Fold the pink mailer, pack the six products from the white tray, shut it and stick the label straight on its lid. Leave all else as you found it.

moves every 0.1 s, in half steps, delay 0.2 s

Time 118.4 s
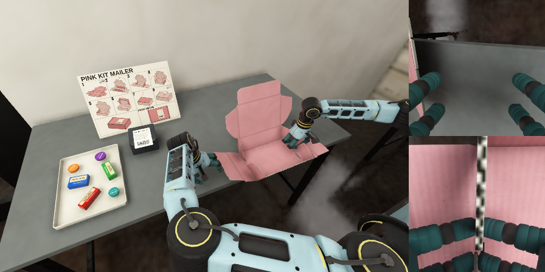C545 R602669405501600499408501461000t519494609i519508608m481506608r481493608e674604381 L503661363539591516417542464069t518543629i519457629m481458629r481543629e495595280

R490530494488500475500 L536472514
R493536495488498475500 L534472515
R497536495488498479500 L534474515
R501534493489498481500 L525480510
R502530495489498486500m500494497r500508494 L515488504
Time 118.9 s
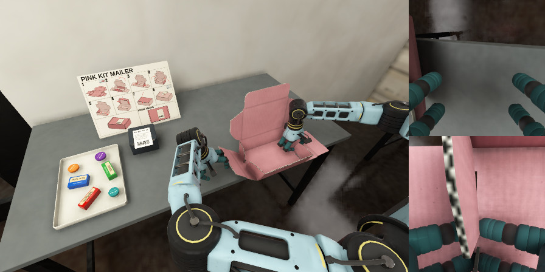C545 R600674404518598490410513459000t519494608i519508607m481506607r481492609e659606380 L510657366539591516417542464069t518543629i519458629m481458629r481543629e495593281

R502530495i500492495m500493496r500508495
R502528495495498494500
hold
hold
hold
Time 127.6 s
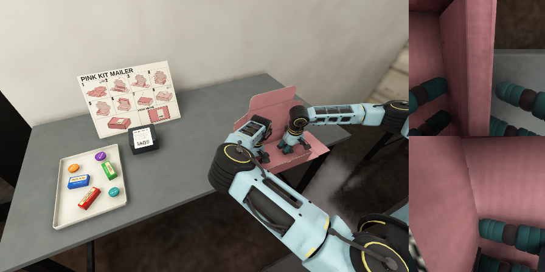C545 R600675405516598506409517462000t519495608i519508607m481505606r481492608e663605381 L548671381500600500408500461040t519523609i519467617m481466617r481512609e514591317

L496504495t500489492i500524489m500524489r500487488
L494504496t500490493i500524488m500524488r500487488
Lt500493495i500520490m500520490
Li500514493m500513493r500489492
Lt500488494i500511487m500511487r500484494
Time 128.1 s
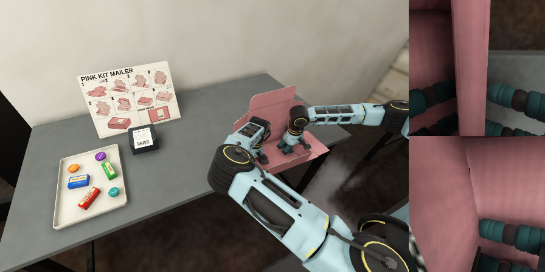C545 R600675405516598506409517462000t519495608i519507607m481505606r481492608e664605381 L546672381500600500408500461012t519513606i519484610m481484610r481504602e514591316

hold
Lt500492496
Lt500497499
hold
Lm500513488
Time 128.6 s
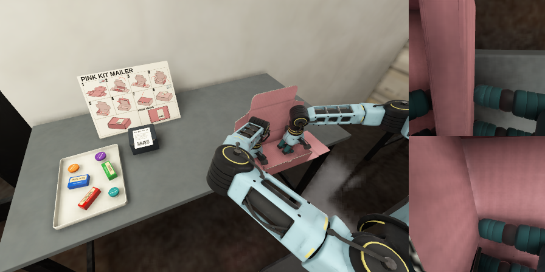C545 R600675405516598506409517462000t519495608i519507607m481505606r481492608e664605381 L546672381500600500408500460005t519503603i519483609m481482609r481501603e514591316

Lt500499499
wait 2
L503504496t500501500i500509491m500510491r500489495
L501512497t500502501i500507493m500507493r500491497
L500516496t500503502i500505495m500505494r500493498
L501518497i500504496m500505495r500494500
L501522497t500502502i500504497m500504497r500495501
L501526497i500503498m500503498r500496501
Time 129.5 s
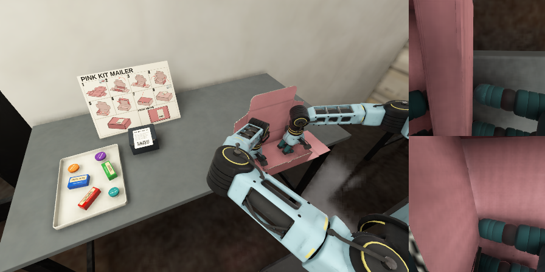C545 R601675405516598506409517462000t519495608i519507607m481505606r481492608e664605381 L546674381500600501408500460009t519506605i519481608m481481608r481501603e514592316

L501526497t500501501i500502499m500502499r500496500
hold
R500500500500500500500 L500500500500500500500
hold
hold
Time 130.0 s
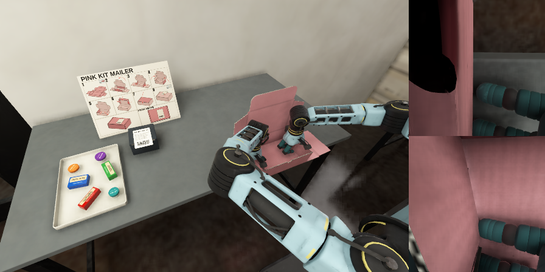C545 R601675405516598506409517462000t519495608i519507607m481505606r481492608e663605381 L546676381500600501408501461010t519507606i519481606m481481607r481502606e514593316

Li500502499
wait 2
L500510496498502501500
L498516492t500501500m500502499
L498522492496502502500
L498526492r500497499
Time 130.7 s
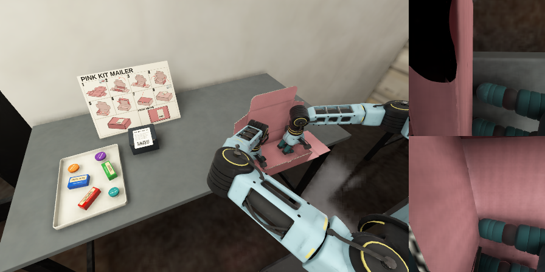C545 R601675405516599506409517462000t519495608i519507607m481505607r481492608e663605381 L546676381500600501408501461011t519508606i519481607m481480607r481501606e514593316

L498526492i500502500
L498526492r500497500
hold
hold
hold
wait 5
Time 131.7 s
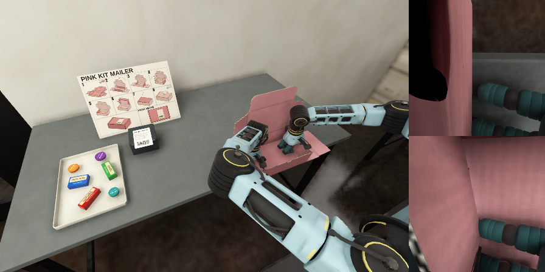C545 R601675405516599506409517462000t519495608i519507607m481505607r481492608e663605381 L546676381501600501408501461012t519508606i519481605m481480606r481501606e514594316

hold
Rt500510491r500515485
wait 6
Ri500486489r500515486 L498524492
R500496500t500505496i500493495m500494496r500508494 L498518492t500504506i500498506m500499506r500501505
R500488500t500499500i500501500m500501500r500499500 L498508492t500519518i500486518m500486518r500520519
R502476499499500503500t500498500i500502500m500502500r500498500 L501484493t500535523i500474524m500475524r500542524
R506460499498500505500t500496500i500504500m500504500r500496500 L502462495t500543519i500466522m500466522r500546519
R514438502495500513500t500489499i500511500m500512500r500489499 L504448498t500541510i500466514m500466514r500546509
R526416503493500521500t500482502i500520504m500520503r500480502 L506430504t500529501i500472505m500471505r500539499
R548408499488500530500t500483502i500514503m500516503r500485502 L511408504t500507500i500488501m500488501r500515500
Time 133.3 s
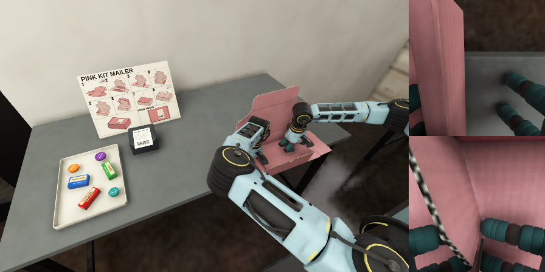C545 R601669405513599505409514461008t519489608i519513607m481511607r481487609e667603381 L546669380500600500408500461081t518550631i519453630m481453630r481544631e513590315

R573412494484500539500t500490502r500492501 L514402502t500497500i500499500m500499500r500501500
R604436489477500549500t500497501r500498500 L526408507500502500500i500504500m500504500r500494501
R627462487474500557500m500501501 L541424516t500496500i500504500m500504500r500495501
R639486479474500560500 L564450527
R638502468474500557500 L581476534
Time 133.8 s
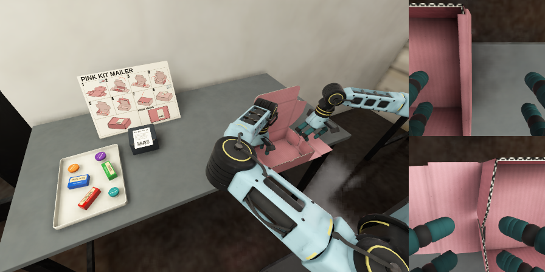C545 R618653404481598493410480462036t519474611i519526610m481526610r481474610e698599377 L550650382500600500408500462095t518555631i519444631m481444631r481556631e514582316

R627516451477500549500 L582506531r500499500
R608526443482500540500 L570532526
R569522455488500526500 L543554515
R532510475493500512500 L519570506
L502580499
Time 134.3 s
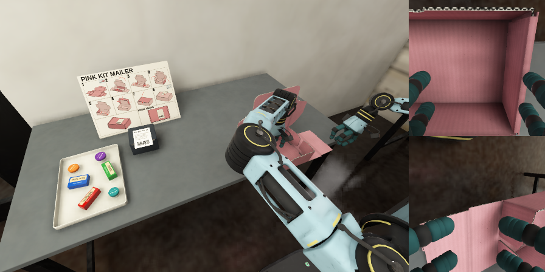C545 R643655394448583480424445467036t519474611i519526610m481526611r481474610e727598354 L566651389499600499408499462093t518554631i519445631m481445631r481555631e525584325

L496580497
L498574496e507530505
L498564496
R500500496 L498550496
L498538496
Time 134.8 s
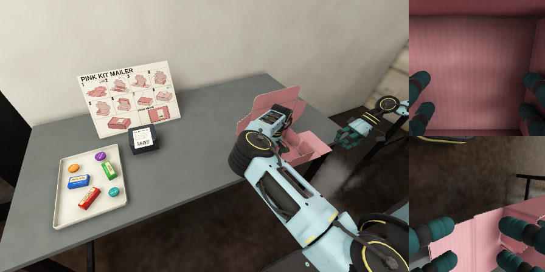C545 R644656394447582478424443468036t519474611i519526610m481526611r481474610e728597353 L566668389500600499408499462093t518554631i519445631m481445631r481554631e527591327

L498526496
hold
hold
hold
Lt500500501
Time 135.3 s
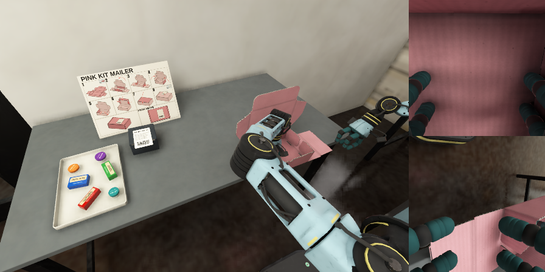C545 R644656393447582478425443468036t519474611i519526610m481526611r481474610e727597353 L567670389500600500408500462093t518555631i519446631m481446631r481555631e528592327

Lr500499501
L496524491 B502499500
L495524485 B505498500
L496524478 B508496499
L493524472r500498500 B510495499
L494524470 B511494499
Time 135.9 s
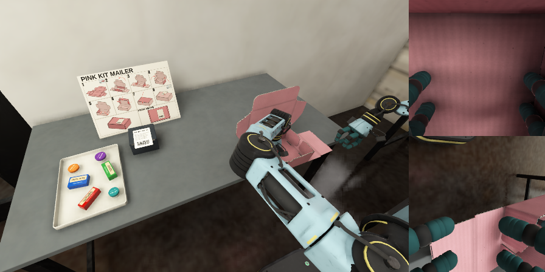C545 R644655395447582478425443468036t519474611i519526610m481526611r481474610e727597355 L567670389500600500408500462093t519555631i519446631m481446631r481555631e527592328

L494524470t500499500m500499500 B511494499
L495524471 B511495499
L495524476m500498500 B509496499
L496524482t500498501r500497501 B506497500
Li500498500
